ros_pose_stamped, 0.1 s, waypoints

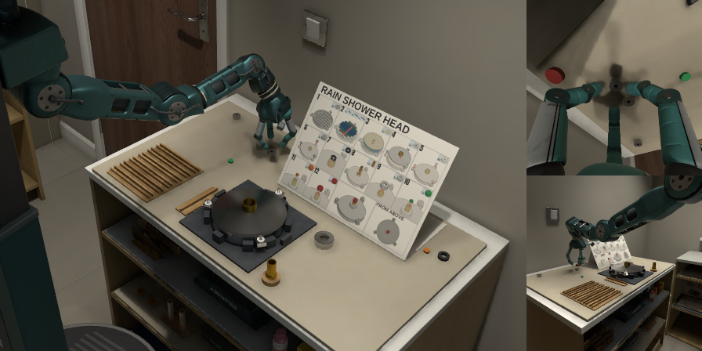R 661 -222 64, 6 2 -100, -26 96 1, 41, tips 0 -29 153, 25 14 152, -25 14 152. Base. Camera -702 -1066 1171, 67 43 -61, 56 -83 3
pose: {position: {x: 0.6607, y: -0.2215, z: 0.0636}, orientation: {x: -0.132, y: 0.991, z: 0.008, w: 0.033}}
gripper: {position: 0.0406}
thumb: {thumb_x: 0.0000, thumb_y: -0.0289, thumb_z: 0.1525}
index: {index_x: 0.0246, index_y: 0.0142, index_z: 0.1520}
middle: {middle_x: -0.0247, middle_y: 0.0143, middle_z: 0.1521}
base: {forward: 0.0000, left: 0.0000, turn_left: 0.000}

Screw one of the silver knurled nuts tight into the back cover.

pose: {position: {x: 0.6624, y: -0.2215, z: 0.0635}, orientation: {x: -0.130, y: 0.991, z: 0.008, w: 0.031}}
gripper: {position: 0.0410}
thumb: {thumb_x: 0.0000, thumb_y: -0.0293, thumb_z: 0.1526}
index: {index_x: 0.0250, index_y: 0.0142, index_z: 0.1521}
middle: {middle_x: -0.0251, middle_y: 0.0142, middle_z: 0.1522}
base: {forward: 0.0005, left: 0.0000, turn_left: 0.000}
